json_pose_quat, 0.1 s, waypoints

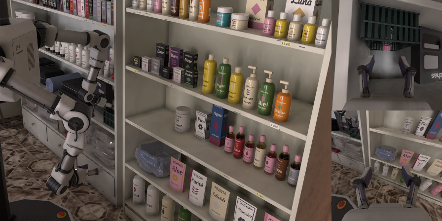R 384 24 632, 44 89 -15, 89 -41 19, 76. L 332 665 671, 49 68 -54, -81 59 0, 63. Camera 756 -1383 1508, -4 92 -38, 100 6 4
{"right": {"position": [0.384, 0.024, 0.632], "rotation": [0.290, -0.602, -0.462, -0.583], "gripper": 0.076}, "left": {"position": [0.332, 0.665, 0.671], "rotation": [0.427, -0.398, 0.782, 0.220], "gripper": 0.063}}

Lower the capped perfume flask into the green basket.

{"right": {"position": [0.384, 0.025, 0.632], "rotation": [0.294, -0.603, -0.458, -0.584]}, "left": {"position": [0.303, 0.626, 0.687], "rotation": [0.428, -0.399, 0.780, 0.221], "gripper": 0.071}}
